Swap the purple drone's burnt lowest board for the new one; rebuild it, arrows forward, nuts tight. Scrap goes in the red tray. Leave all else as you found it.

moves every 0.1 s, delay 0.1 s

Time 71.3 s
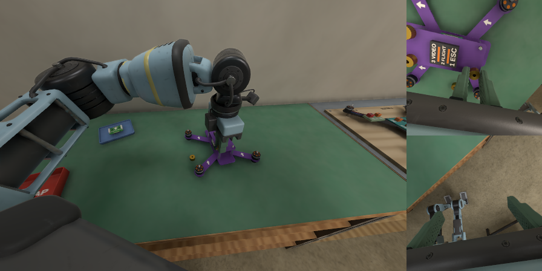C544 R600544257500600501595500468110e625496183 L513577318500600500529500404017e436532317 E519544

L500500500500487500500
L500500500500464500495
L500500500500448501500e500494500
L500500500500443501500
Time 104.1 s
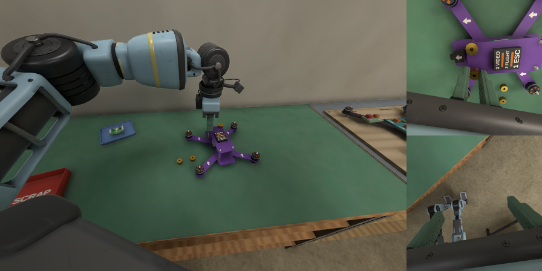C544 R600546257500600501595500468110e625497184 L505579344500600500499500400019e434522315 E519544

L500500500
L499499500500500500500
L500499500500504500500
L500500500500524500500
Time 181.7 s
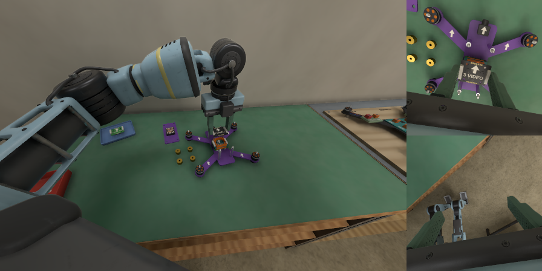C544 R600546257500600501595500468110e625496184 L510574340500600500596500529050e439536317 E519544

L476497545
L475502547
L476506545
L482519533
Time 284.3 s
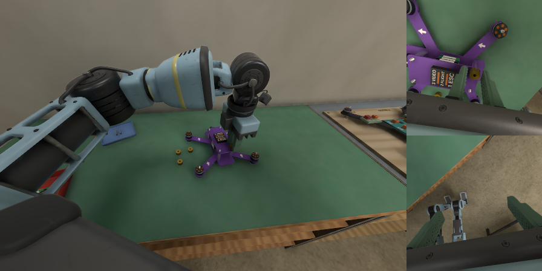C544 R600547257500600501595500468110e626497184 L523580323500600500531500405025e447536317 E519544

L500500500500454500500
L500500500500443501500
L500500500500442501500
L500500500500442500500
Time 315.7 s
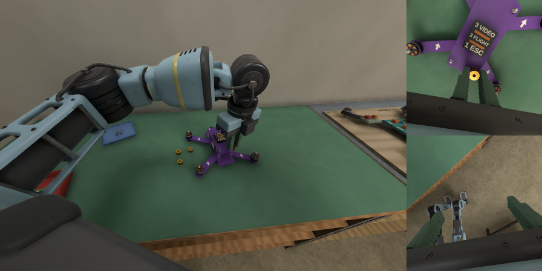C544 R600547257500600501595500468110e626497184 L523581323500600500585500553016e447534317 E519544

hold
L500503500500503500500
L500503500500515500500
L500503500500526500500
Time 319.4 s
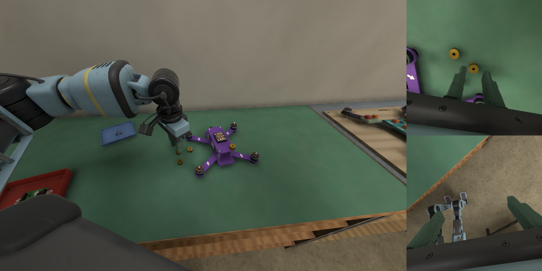C544 R600547257500600501595500468110e626497184 L477591328500600500432500573028e402537310 E519544

L500500500
hold
L500501500
L500506500
L500511500
L500512499
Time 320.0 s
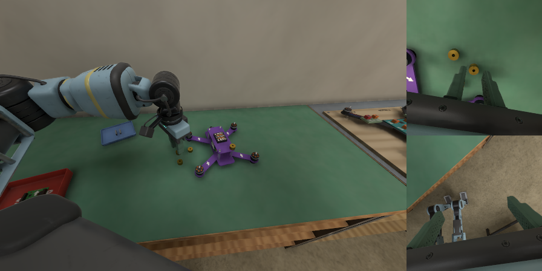C544 R600547257500600501595500468110e626497184 L477592328500600500432500573028e402538310 E519544

L500509499
L500505500
hold
hold
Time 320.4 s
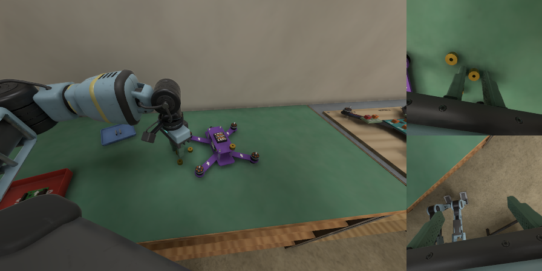C544 R600547257500600501595500468110e626497184 L477596328500600500432500573028e402539310 E519544

hold
L500500500500500500486
hold
hold
hold
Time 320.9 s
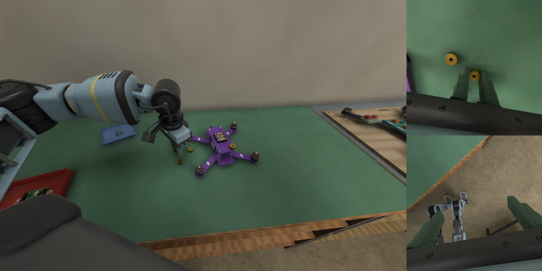C544 R600547257500600501595500468110e626497184 L477596328500600500432500573017e402539310 E519544

hold
L500500500500500500496
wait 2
L500488500
L500475500
L500464500
Re500500500 L500460500500498500500e502480499
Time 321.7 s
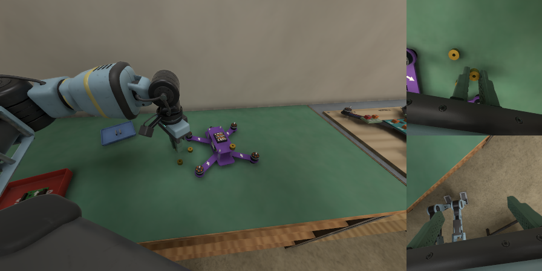C544 R600547257500600501595500468110e626497184 L477586328500600500432500573017e402536310 E519544

L502463501500490500500
L505471503499480500500
L512481506499468500500
L518488510500458500500
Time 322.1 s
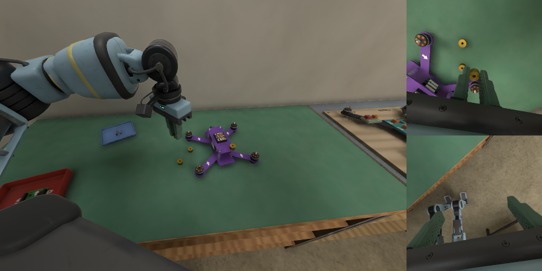C544 R600547257500600501595500468110e626497184 L479573330500600500414501551017e405529310 E519544

L521494512500453501500e523489506
L522497513500452501500
L522499513500452500500
L522500513500452500500
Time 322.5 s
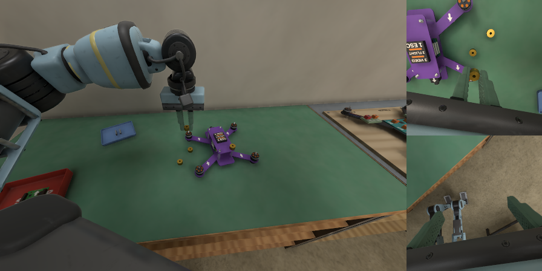C544 R600547257500600501595500468110e626497184 L488572335500600500402500482017e415525313 E519544

L522500513500452500500
L523500513501452500500
L523500512501452500500e525492502
L522500512500452500500
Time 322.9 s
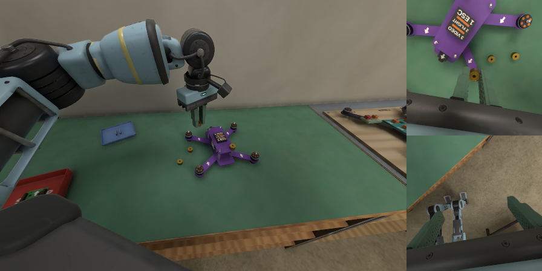C544 R600547257500600501595500468110e626497184 L498572341500600500438500422017e426523315 E519544

L519500511500457500500
L516501510500465500500
L510501506500479500500
hold
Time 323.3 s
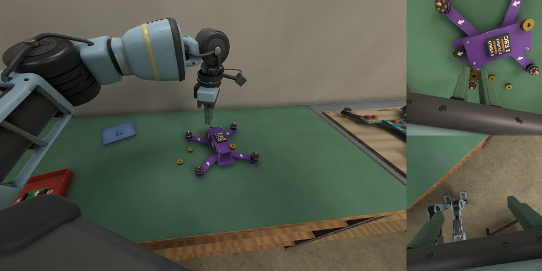C544 R600547257500600501595500468110e626497184 L505572345500600500484500401017e434522315 E519544

hold
hold
L500508499
L500517498
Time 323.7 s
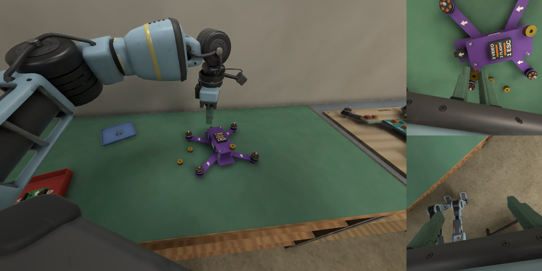C544 R600547257500600501595500468110e626497184 L505573345500600500484500401017e434523315 E519544

L500518498
L500512500
L500506500
hold
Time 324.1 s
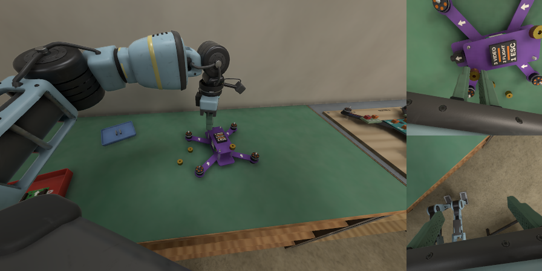C544 R600547257500600501595500468110e626497184 L505579345500600500484500401017e434526316 E519544

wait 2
L500501500
L501502499
L501503499
L500503500
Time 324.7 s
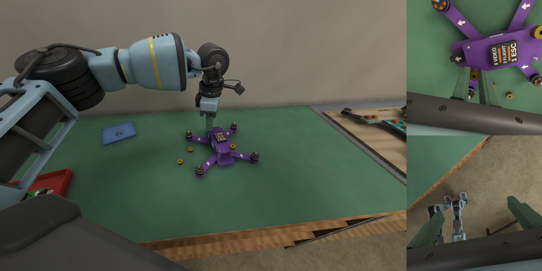C544 R600547257500600501595500468110e626497184 L505579344500600500484500401017e434526316 E519544

L500503500
L500503500
L500502500
L500504500
L500505500
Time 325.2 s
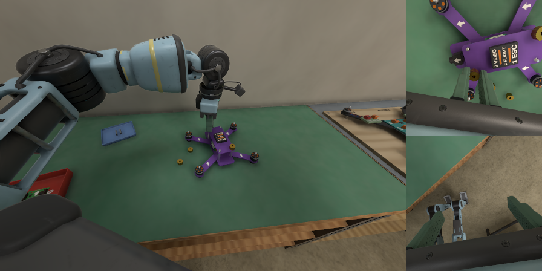C544 R600547257500600501595500468110e626497184 L505580345500600500484500401016e434526316 E519544

L500500500
hold
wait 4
L500500500500523500500
L500500500500547500500
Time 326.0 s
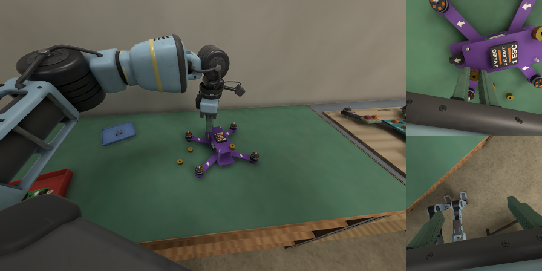C544 R600547257500600501595500468110e626497184 L505580344500600500480500402016e434527316 E519544

L500500500500556500500
L500500501500557499500
L500500501500558499500
L500500501500557499500
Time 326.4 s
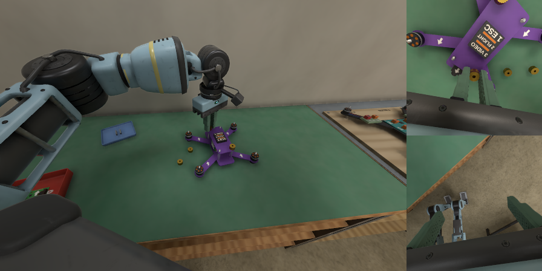C544 R600547257500600501595500468110e626497184 L505580344500600500414500449016e434529317 E519544

L500500501500557499500e499502500
L500500500501557499500
L501500501501558499500
L501500500500558499500
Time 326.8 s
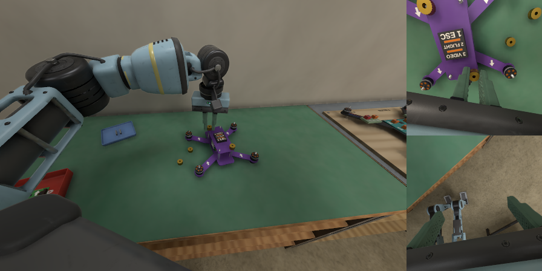C544 R600547257500600501595500468110e626497184 L505580345500600500405500531016e433531317 E519544

L501500500500557499500
L501500500500557499500e499500500
L501500500500557499500
L501500499500558499500
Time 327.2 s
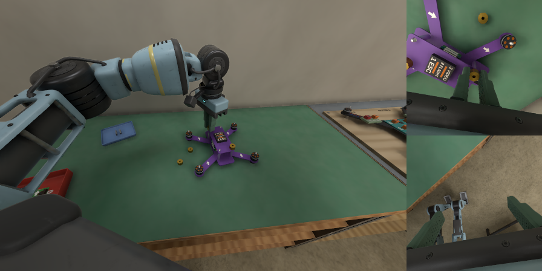C544 R600547257500600501595500468110e626497184 L505580345500600500461500592016e434531317 E519544

L501500499500558499500
L500500499500558499500
L500500499500557499500
L500500499500557499500
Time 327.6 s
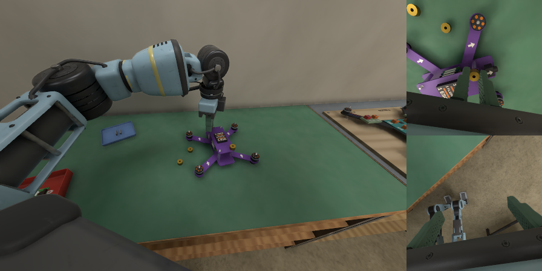C544 R600547257500600501595500468110e626497184 L505580345500600500544500590016e433533317 E519544

L500500500500557500500
L500500500500558500500e501499500
L500500500500558500500
L500500499500557500500
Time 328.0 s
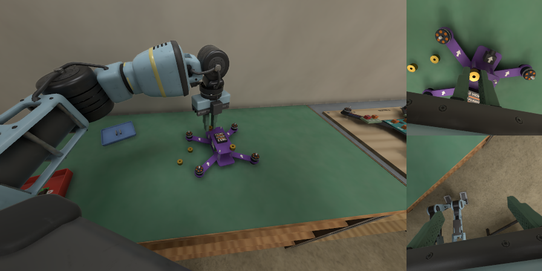C544 R600547257500600501595500468110e626497184 L505580345500600500597500525016e434534317 E519544

L500500499500557499500
L500500499500557499500
L499500500500557499500
L499500500500554500500
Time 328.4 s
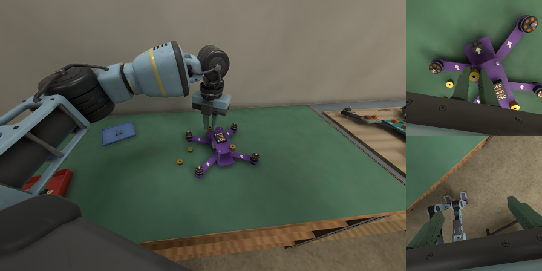C544 R600547257500600501595500468110e626497184 L505580344500600500583500444016e434536317 E519544

L499500500500534500500
hold
L499500500500502500500
hold
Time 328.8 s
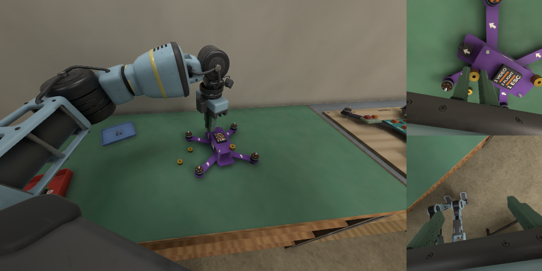C544 R600547257500600501595500468110e626497184 L505580344500600500553500415016e434536317 E519544

L500500500500500500510
L500500500500500500509
hold
hold
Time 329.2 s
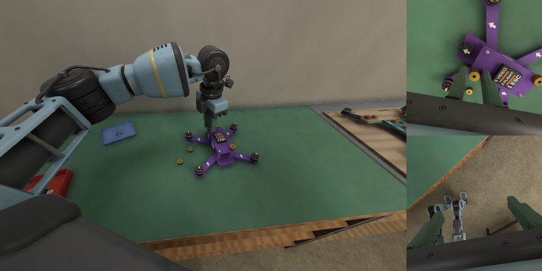C544 R600547257500600501595500468110e626497184 L505580344500600500553500415025e434536317 E519544

L500500500500496500500e500497500
L500500500500475500500e500497500
L500500500500454500500
L500500500500444500500
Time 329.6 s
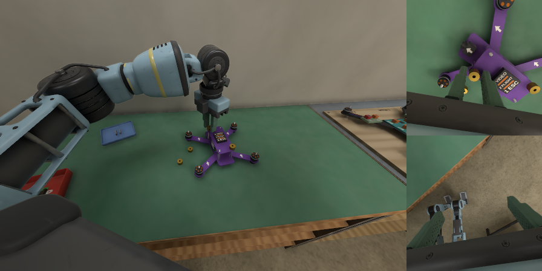C544 R600547257500600501595500468110e626497184 L505580344500600500579500439025e434535317 E519544

L500501500500441501500
L500500500500441501500e499494499
L500499500500441500500
L500499500500441500500
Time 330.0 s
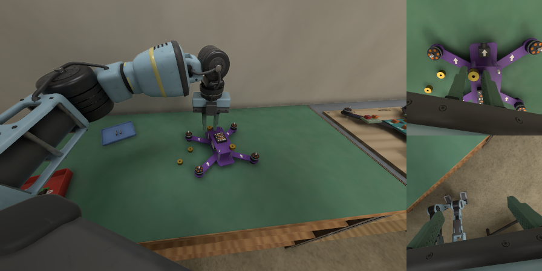C544 R600547257500600501595500468110e626497184 L505580345500600500598500522025e434534317 E519544

L500501500499441500500
L500500500499441500500
L500500500500441500500
L500500500500441501500
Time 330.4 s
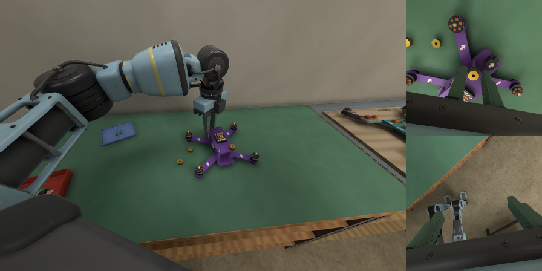C544 R600547257500600501595500468110e626497184 L505580344500600500545500589025e433533317 E519544

L500500500500441501500e499495499
L500500500500442500500
L500500500500442500500
L500501500499441500500
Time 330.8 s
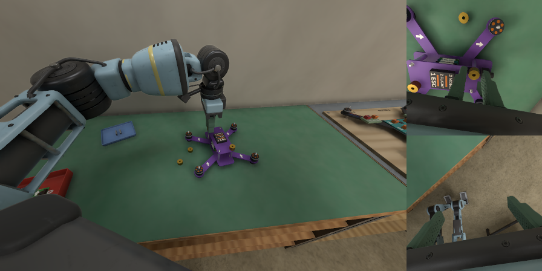C544 R600547257500600501595500468110e626497184 L505581344500600500461500592025e433532317 E519544

L500500500500441501500
L500500500500441501500e500495500
L500500500500441500500
L500499500500441500500
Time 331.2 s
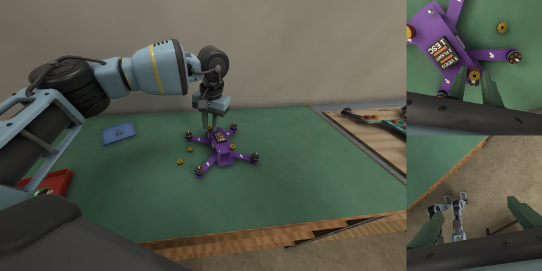C544 R600547257500600501595500468110e626497184 L505581344500600500404500528025e433531317 E519544

L500500500500441500500
L500500500500441501500e501495499
L500500500499441501500
L500500500499441500500
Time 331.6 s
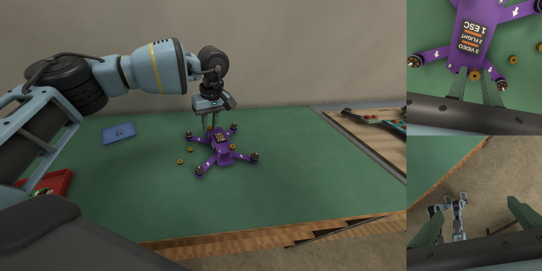C544 R600547257500600501595500468110e626497184 L505580345500600500417500444025e434529316 E519544

L500500500500441500500
L500499500500441501500e502493499
L501500500500446501500
L500500500500466500500
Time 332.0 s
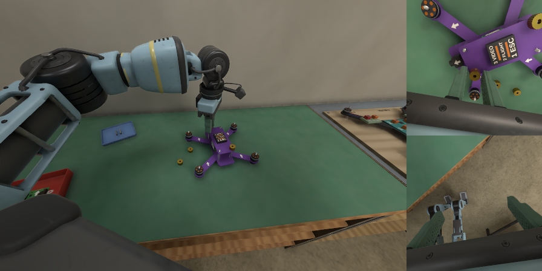C544 R600548257500600501595500468110e626497184 L505581345500600500487500401025e434527316 E519544

L499501500500487500500
hold
L500500500
L501500500500500500489
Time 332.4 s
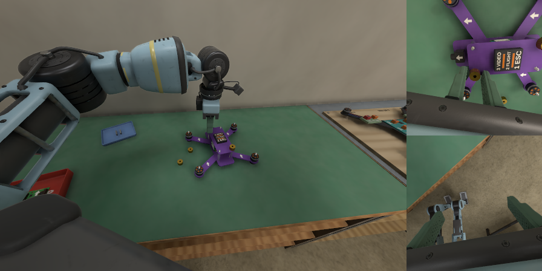C544 R600548257500600501595500468110e626497184 L505581345500600500499500400025e434527316 E519544

hold
L500500500
L500500500500500500495
L500500500500504500500
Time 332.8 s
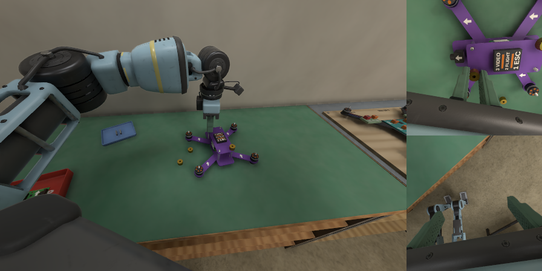C544 R600548257500600501595500468110e626497184 L505581345500600500499500400017e434527316 E519544

L500500500500525500500
L500500500500547499500
L500500500500556499500
L500500500500558500500e500502500
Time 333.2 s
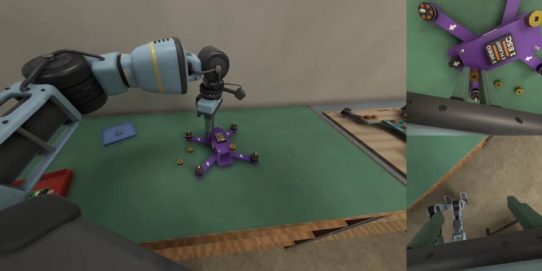C544 R600548257500600501595500468110e626497184 L505581344500600500445500416017e434529316 E519544

L500500501500559500500
L500500501500559499500
L500500501500560499500
L500500500501559499500
